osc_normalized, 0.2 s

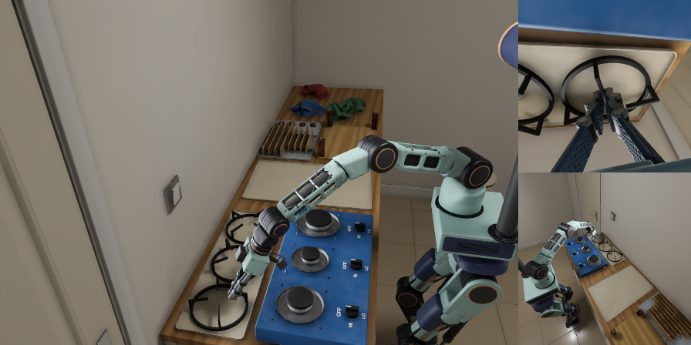R 695 434 910, 43 18 -88, -36 93 2, 5. Base. Camera 339 1294 1886, 24 -82 -51, -97 -25 -5

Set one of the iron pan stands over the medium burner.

[-0.007, 0.000, 0.066, -0.002, -0.001, -0.008, 1.00, 0.000, 0.000, 0.000]
